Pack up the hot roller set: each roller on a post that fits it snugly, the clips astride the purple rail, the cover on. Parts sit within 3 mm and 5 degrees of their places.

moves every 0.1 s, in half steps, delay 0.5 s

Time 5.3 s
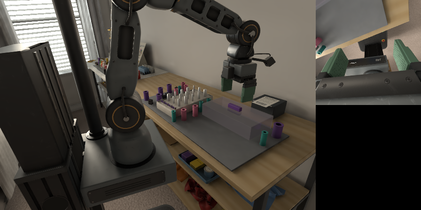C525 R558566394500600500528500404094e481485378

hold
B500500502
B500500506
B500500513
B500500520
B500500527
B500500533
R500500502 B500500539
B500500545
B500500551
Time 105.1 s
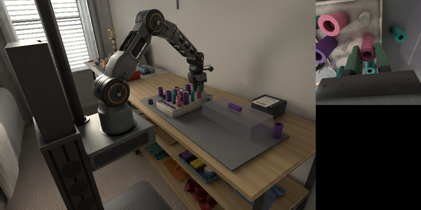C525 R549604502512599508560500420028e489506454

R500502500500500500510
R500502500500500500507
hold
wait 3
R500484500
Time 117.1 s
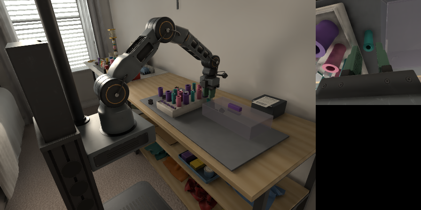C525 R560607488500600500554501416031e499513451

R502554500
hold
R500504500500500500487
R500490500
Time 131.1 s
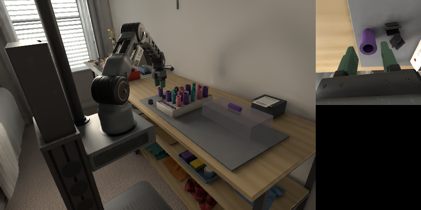C525 R493609549500600500560500420048e468516480

hold
R500502500
hold
hold
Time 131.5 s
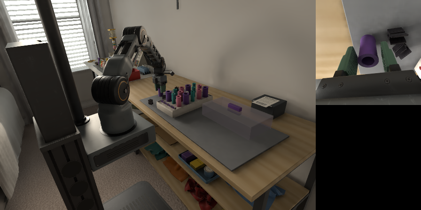C525 R493616549500600500560500420048e468520482

hold
R500500500500500500494
hold
hold
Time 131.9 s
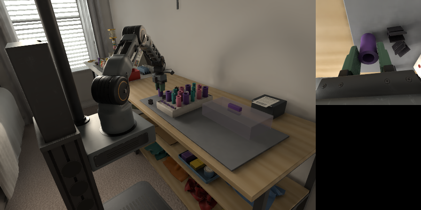C525 R493615549500600500560500420035e468520482

R503472496
R509444491
R523418475
R539414459
R555422441
R566438429
R573454422
R574466418
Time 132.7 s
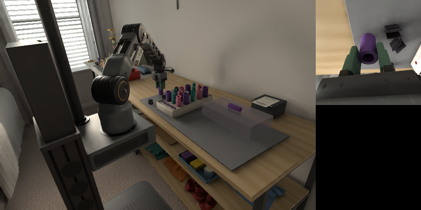C525 R493609548500600500560500420035e468516480

R576474416
R576478418
R576484418
R573492422
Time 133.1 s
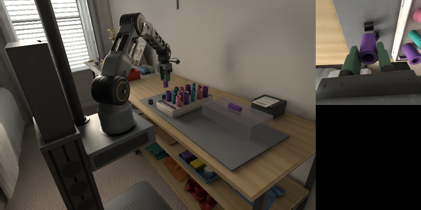C525 R504594537500600500560500420035e470506469

R557512438500500502500
R537526459
R518528482
R505516495
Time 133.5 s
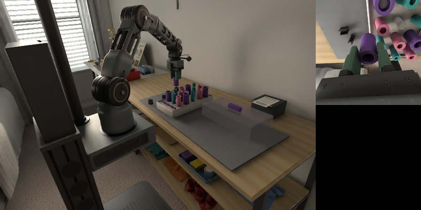C525 R520587520500600500561500420035e475500459

R500508500
R500502500
hold
hold
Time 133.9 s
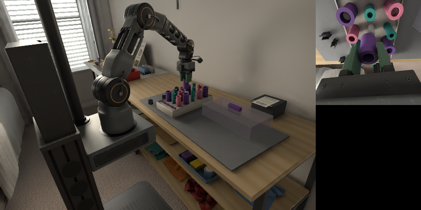C525 R532589507499600501561501420035e480500454

R500504500498500498500
R498510500498500496500
R498516500
R500522500
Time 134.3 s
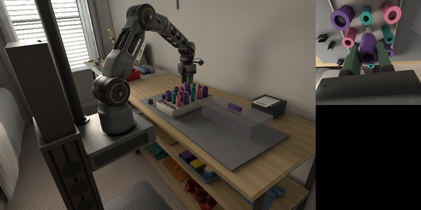C525 R533591506499600500561501420035e481500454

R502530500
R502538500
R500542500
R500542500
R500530500
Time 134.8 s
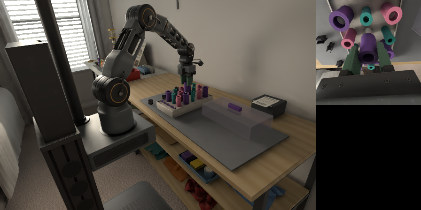C525 R532593506501600499561499420035e481501455

R500516500
R500506500
hold
hold
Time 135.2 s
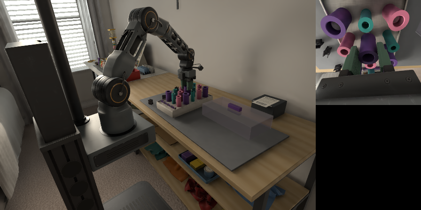C525 R533601506501600499560499420035e483504457

R500502500500500500510
R500502500500500500507
hold
hold
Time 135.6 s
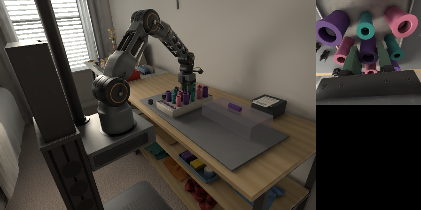C525 R533605506501600499560499420035e484505458

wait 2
R500484500
R500456500
R491430509
R477418529
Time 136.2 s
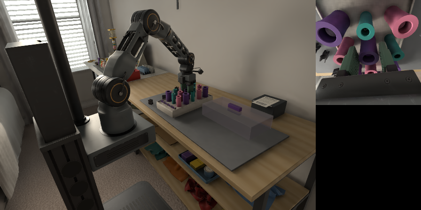C525 R533605506501600499560499420042e484505458

R458442554500502500500
R443488574500504500500
R434526583500504502500
R432544585500504502500
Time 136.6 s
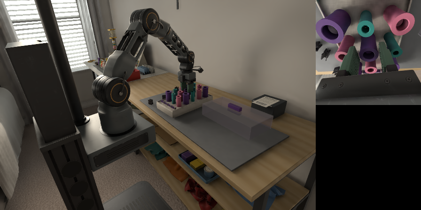C525 R533601506501600499561499420042e483504457

R434552583
R437562578502502500500
R448570565502504500500
R463572545
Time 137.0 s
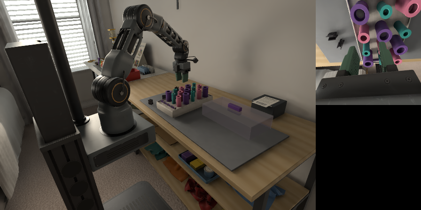C525 R525590516501600500559499420042e477501458

R479562527
R491544511
R497526504
hold
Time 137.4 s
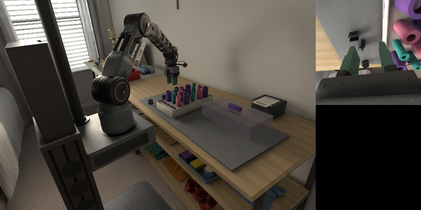C525 R511601533501600499558499418042e474509470

R500502500
hold
hold
hold
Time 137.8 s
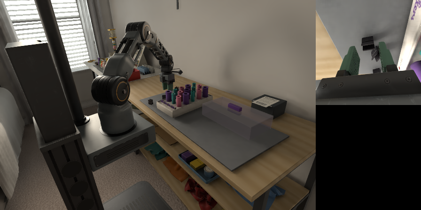C525 R505613540501600500556499417042e474516477

R500506500500500502500
R502516502
R502528502
R500534500500500500481
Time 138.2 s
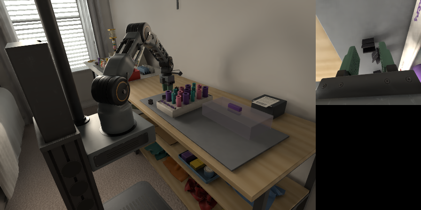C525 R505615540501600500556500417042e474517477

R498526498
R500512500
hold
hold
hold
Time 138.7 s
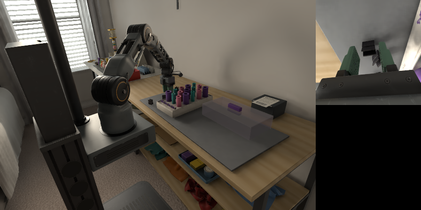C525 R505618540500600500556500417042e475519478

hold
R500500500500500500494
hold
hold
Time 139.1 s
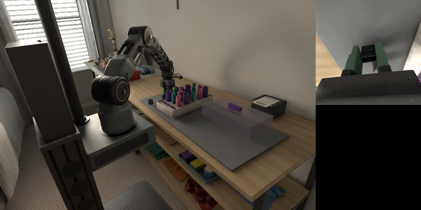C525 R505621540500600500556500417028e475521480

R500474498
R499448494
R495426476
R490422455
R486426435500502500500
R482438422
R481450412498504500500
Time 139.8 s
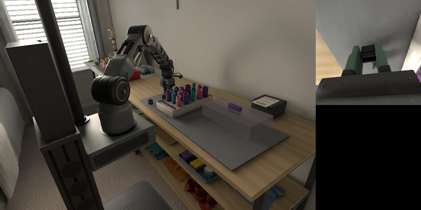C525 R505618540500600500556500417027e475520479

R478456408
R478464404
R480474406500502500500
R484496417
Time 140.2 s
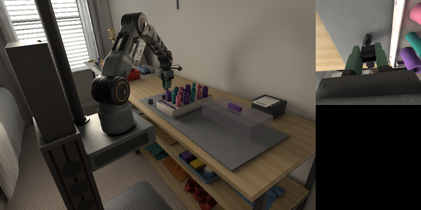C525 R503603530500600501556501417027e472507469

R486516435498502500500
R491526463
R496524484
R500516496
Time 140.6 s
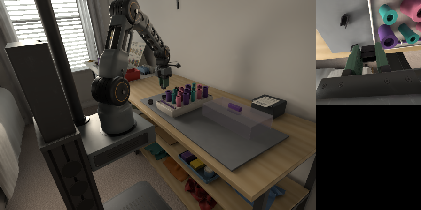C525 R499594511500600501555500416027e466494454

hold
hold
hold
R502506500500502500500
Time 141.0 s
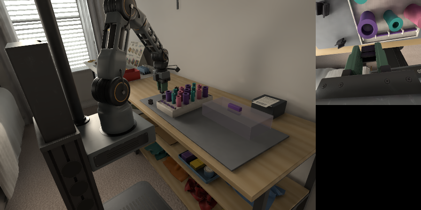C525 R497597499500600500554500416027e463490446

R502516502
R502538502500502502500
R500556500
R500552500
R500538500
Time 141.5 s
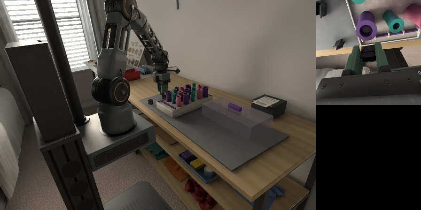C525 R496599499500600500554500416027e464491447

R500522500
R500514500
hold
hold
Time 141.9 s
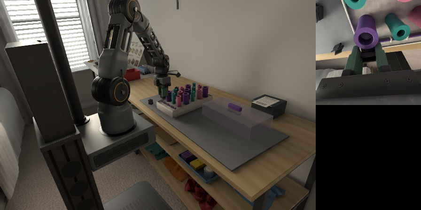C525 R497606499499600500552500415027e466493452

R500502500500500500510
R500502500500500500507
hold
hold
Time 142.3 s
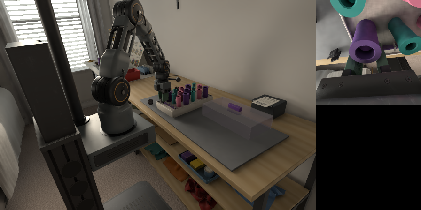C525 R497611499499600500552500415027e469496455

hold
R500500500
R500486500
R500460500
R500430500
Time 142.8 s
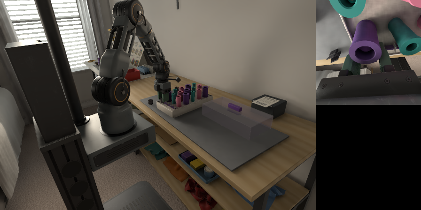C525 R497612499500600500552500415037e469496455

R500410502
R509422523502496498500
R523460558501492496500
R535498586501488496496
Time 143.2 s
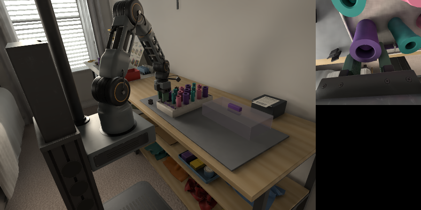C525 R497610499500600500552500415034e468495455

R538520598503486496500
R536530596503486496500
R536534594503486496500
R538536594505486495500
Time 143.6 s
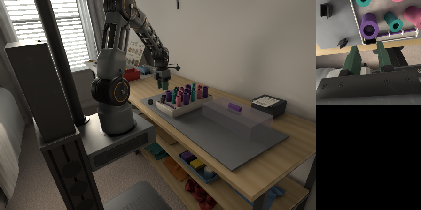C525 R498594502501600501554500416034e463490446

R538538594505486493500
R538538594505486493500
R536538596505488495500
R536538592505488495500
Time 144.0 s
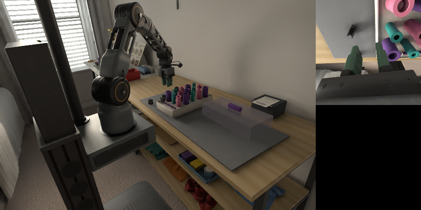C525 R505598522503600502562500421030e469498459

R535538590505486495500
R532534581505488495500
R526526565505490495500
R518518546
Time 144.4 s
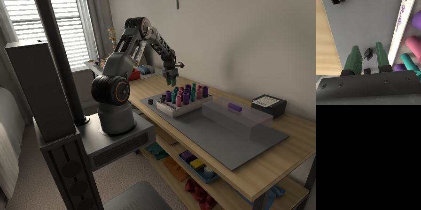C525 R513605542507600506569500428030e474511472

R511512527502496498500
R505506511502498500500
hold
hold
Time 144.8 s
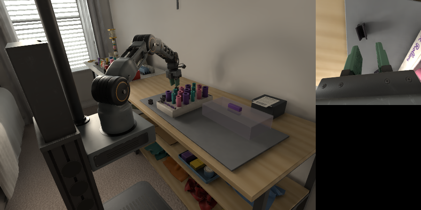C525 R519612559509599509575500434030e479530483

hold
R500508500
R502516500
R502534500
